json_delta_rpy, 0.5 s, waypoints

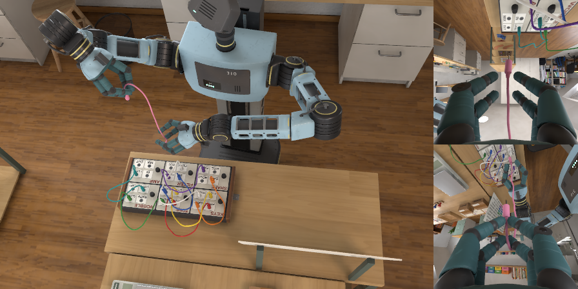R 418 -174 533, 13 62 -77, -98 22 0, 1, tips 18 -7 131, 19 10 131, -19 6 130, -19 -6 130. L 399 -129 254, 11 -88 -45, 99 12 0, 24, tips 19 20 131, 19 -20 131, -19 -20 131, -19 20 131. Base. Camera 962 290 1383, -45 -19 -87, -26 96 -8

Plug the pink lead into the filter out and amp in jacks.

{"right": {"position": {"x": 0.0, "y": -0.5, "z": 0.0}, "rotation": {"roll": 0.1, "pitch": -0.3, "yaw": -0.2}, "grip": 0.00, "thumb": {"thumb_x": 0.0, "thumb_y": 8.2, "thumb_z": -3.6}, "index": {"index_x": 0.0, "index_y": -13.3, "index_z": -5.7}, "middle": {"middle_x": 0.0, "middle_y": -10.0, "middle_z": -5.0}, "ring": {"ring_x": 0.0, "ring_y": 10.7, "ring_z": -4.9}}, "left": {"position": {"x": 2.4, "y": 0.9, "z": -1.5}, "grip": 0.06, "thumb": {"thumb_x": 0.0, "thumb_y": -9.6, "thumb_z": 0.0}, "index": {"index_x": 0.0, "index_y": 8.6, "index_z": 0.0}, "middle": {"middle_x": 0.0, "middle_y": 8.6, "middle_z": 0.0}, "ring": {"ring_x": 0.0, "ring_y": -8.6, "ring_z": 0.0}}, "base": {"forward": 0.2, "left": -0.7, "turn_left": 0.0}}
